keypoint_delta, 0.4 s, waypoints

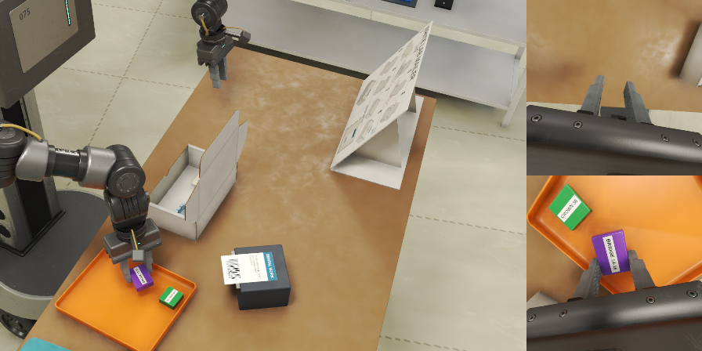R -188 1203 861, 6 99 -11, -85 0 -53, 39. L -36 1096 1425, 15 98 -8, -44 0 -90, 30. Base. Camera 2067, 5 71 70, 100 -7 0

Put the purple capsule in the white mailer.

R499465500497500498504500502 L500500500
